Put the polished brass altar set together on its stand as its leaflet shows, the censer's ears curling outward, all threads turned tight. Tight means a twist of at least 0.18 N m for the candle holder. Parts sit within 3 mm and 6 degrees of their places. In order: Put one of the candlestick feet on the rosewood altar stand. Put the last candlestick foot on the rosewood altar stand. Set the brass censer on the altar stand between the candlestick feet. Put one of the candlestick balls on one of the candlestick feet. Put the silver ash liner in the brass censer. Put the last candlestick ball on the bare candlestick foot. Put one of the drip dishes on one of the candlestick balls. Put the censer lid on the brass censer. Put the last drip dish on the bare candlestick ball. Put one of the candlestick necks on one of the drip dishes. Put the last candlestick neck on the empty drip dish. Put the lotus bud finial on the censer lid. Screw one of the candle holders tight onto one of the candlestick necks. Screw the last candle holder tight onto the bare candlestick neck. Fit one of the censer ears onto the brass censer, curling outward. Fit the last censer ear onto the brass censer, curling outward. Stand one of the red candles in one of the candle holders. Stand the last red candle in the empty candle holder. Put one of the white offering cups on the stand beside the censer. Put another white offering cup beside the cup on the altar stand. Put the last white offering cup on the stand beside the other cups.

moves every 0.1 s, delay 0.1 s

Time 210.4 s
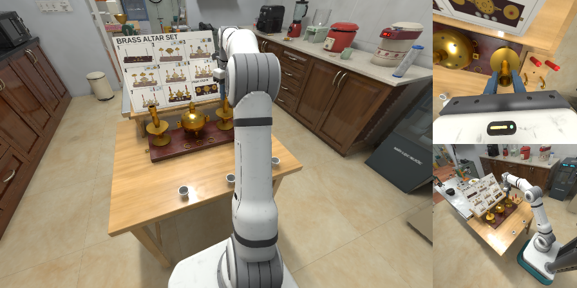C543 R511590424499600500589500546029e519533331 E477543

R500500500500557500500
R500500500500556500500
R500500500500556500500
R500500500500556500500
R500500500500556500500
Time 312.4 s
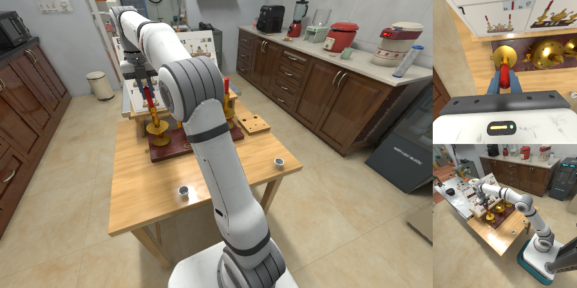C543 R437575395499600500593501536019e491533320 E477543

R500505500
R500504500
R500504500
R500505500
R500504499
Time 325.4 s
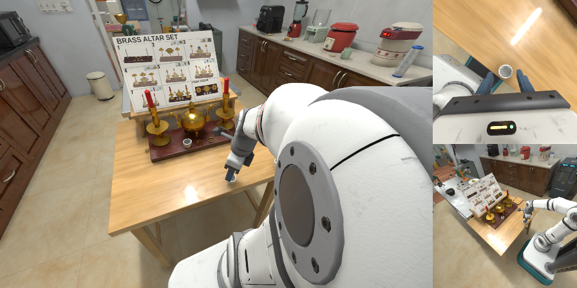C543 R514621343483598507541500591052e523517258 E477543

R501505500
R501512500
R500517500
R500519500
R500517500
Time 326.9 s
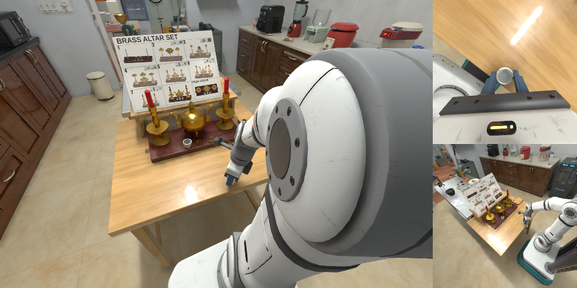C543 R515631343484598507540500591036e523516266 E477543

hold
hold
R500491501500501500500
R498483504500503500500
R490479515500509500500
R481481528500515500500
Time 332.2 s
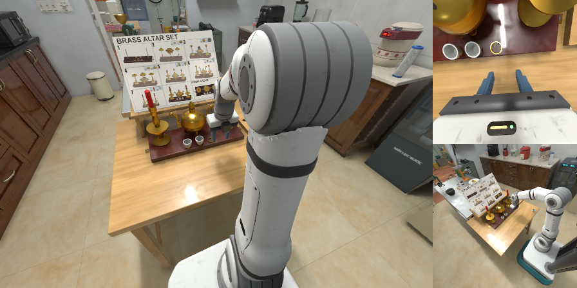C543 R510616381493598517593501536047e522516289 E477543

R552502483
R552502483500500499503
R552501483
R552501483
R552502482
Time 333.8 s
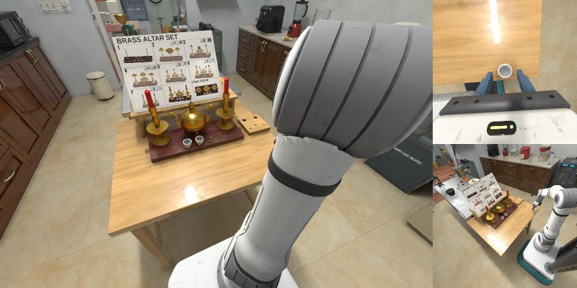C543 R565621363494598517593500536053e529516284 E477543

R500511500
R500517501
R500519501
R500517500
R500512499
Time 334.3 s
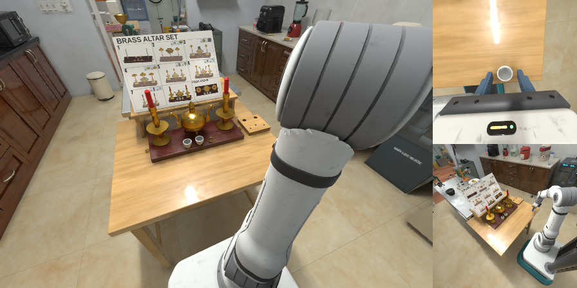C543 R566628364494598517593500536053e531517288 E477543

R500506500
R500502500
hold
R500499500500500500460
R501500500500500500460
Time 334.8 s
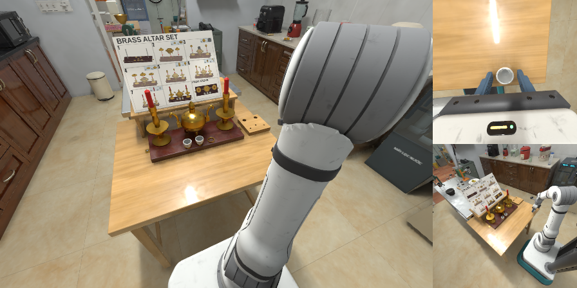C543 R565631364494598517593500536053e532517290 E477543

R500500500500500500460
R500500500500500500460
R500500500500500500461
hold
hold
hold
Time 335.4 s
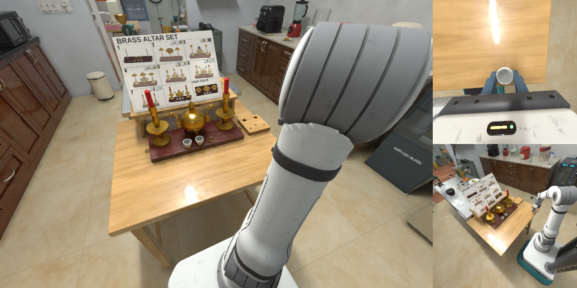C543 R566631364494598517593500536035e532517290 E477543

R499492500
R497484502
R486480506
R474482512
R462486518
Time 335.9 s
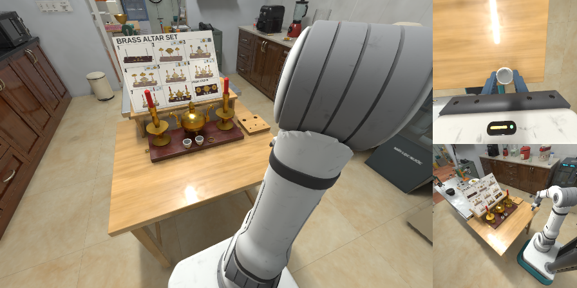C543 R561625365494598517593499536035e530516287 E477543

R455491522
R451494523
R450495523
R451495523
R451496523
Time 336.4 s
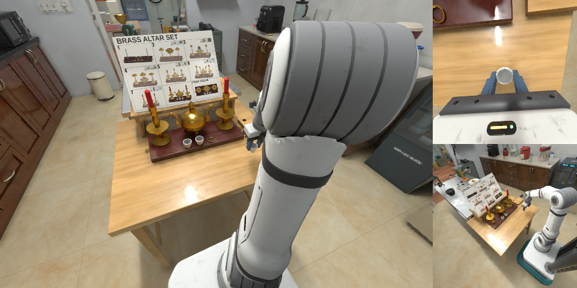C543 R534620378494598517593499536035e525516288 E477543

R451496523
R451496523
R451496523
R451497523
R454499522
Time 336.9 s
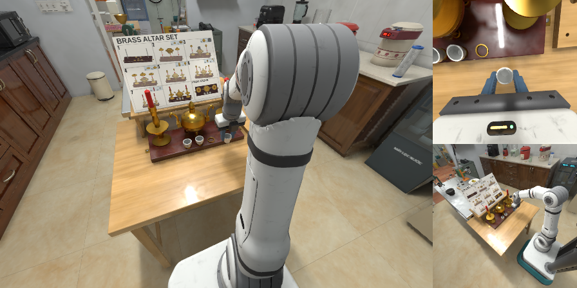C543 R510618389494598517593500536035e522518295 E477543

R460502519
R473508513
R486511507500500501500
R495508503
hold
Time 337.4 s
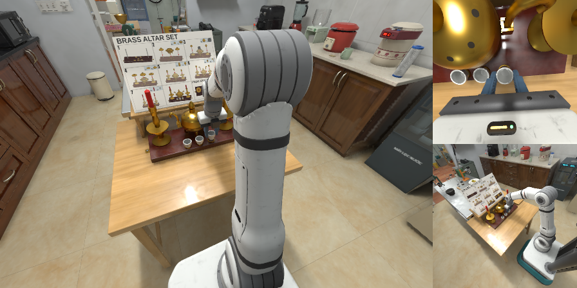C543 R494621396493598517593500536035e516521305 E477543

hold
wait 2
R500501500
R500503500
R500504500
R500504500
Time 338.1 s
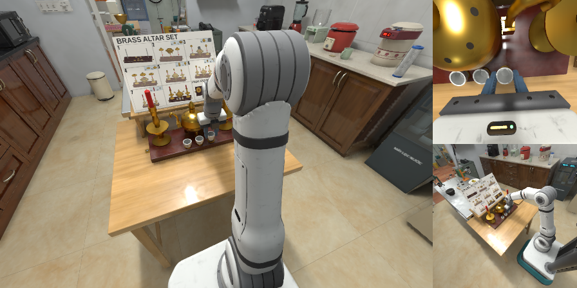C543 R494622396493598517593500536035e516521306 E477543

R500504500
R500504499
R500504499
R500504500
R500504500
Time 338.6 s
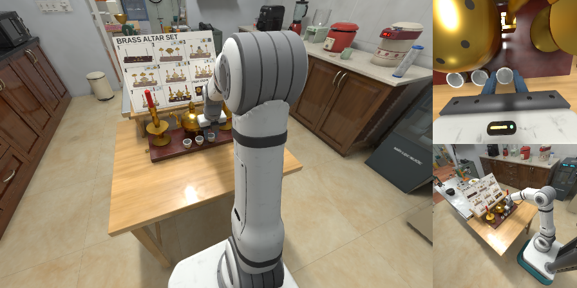C543 R494625396493598517593500536035e516521307 E477543

hold
hold
R500500500
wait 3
R500500500500500500510
R500500500500500500509
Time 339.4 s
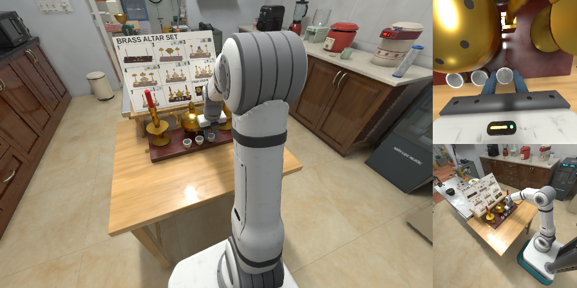C543 R494625396493598517593500536035e516521307 E477543

hold
hold
hold
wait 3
R500493500
R500484500500500500503
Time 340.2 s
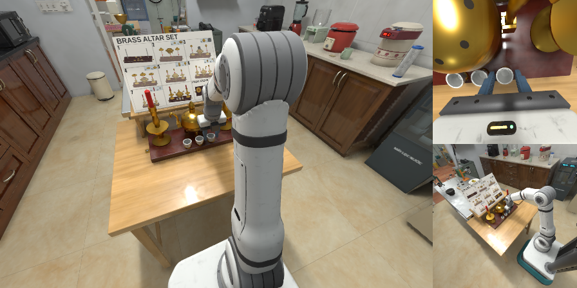C543 R494625396493598517593500536044e516521307 E477543

R501474499499500500500
R501466498499500500510
R503458493498500499500
R504453488497500499512
R507453481497500499500
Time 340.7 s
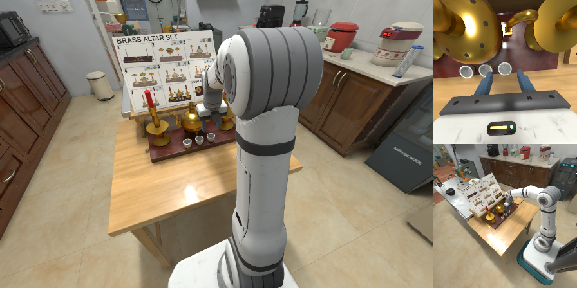C543 R495610394494599515593501536054e518519300 E477543

R510457475497500499514
R511465471497500499500
R511474472497500499505
R508487479
R505497487498500499500
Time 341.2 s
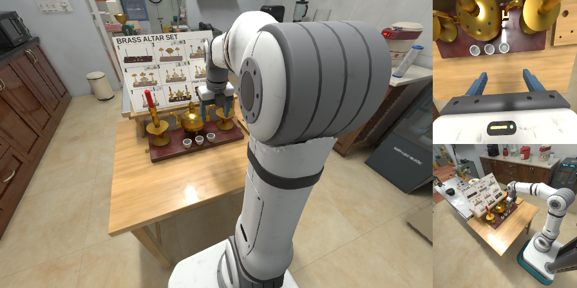C543 R500589381495599510593501536080e521516285 E477543

R503502494
R501501498
hold
hold
hold
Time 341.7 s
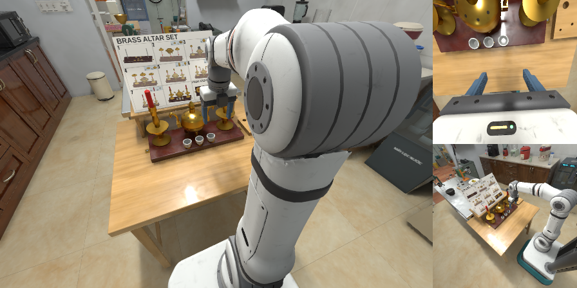C543 R501588377496600509593501536080e522516282 E477543

hold
hold
hold
hold
hold
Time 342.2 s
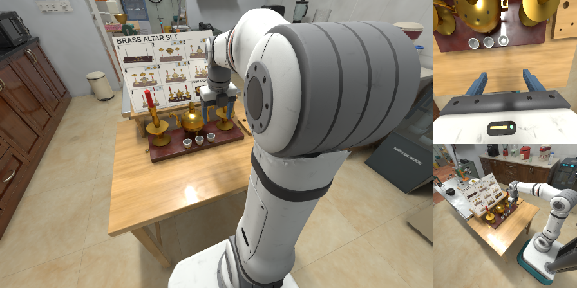C543 R501588378496600509593501536080e522516282 E477543

done
